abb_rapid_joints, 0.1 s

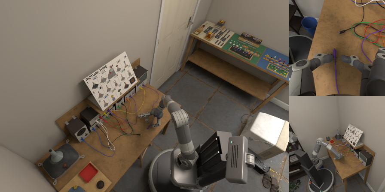R joints 35 25 -36 114 19 95 -97, 370 -296 54, 40 52 -76, 86 -50 11, 21, tips 0 -23 158, 30 123 159, 0 21 160, -30 123 159. Torso joints 532. Camera 449 423 1460, 0 -59 -81, -99 -10 7
MoveAbsJ [35.3,25.2,-35.8,113.9,19.3,95.3,-96.5], vmax, fine, tool0;
g_MoveTo 20.7;
Set_thumb [0.0,-23.0,157.8];
Set_index [30.3,122.7,158.8];
Set_middle [0.0,21.0,160.0];
Set_ring [-30.3,122.8,158.8];
Set_torso [532.4];

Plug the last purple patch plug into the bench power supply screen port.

MoveAbsJ [33.1,26.0,-37.6,118.2,26.1,90.0,-95.2], vmax, fine, tool0;
g_MoveTo 20.8;
Set_thumb [0.0,-22.9,157.8];
Set_index [30.3,125.5,156.7];
Set_middle [0.0,21.3,160.3];
Set_ring [-30.3,124.9,156.6];
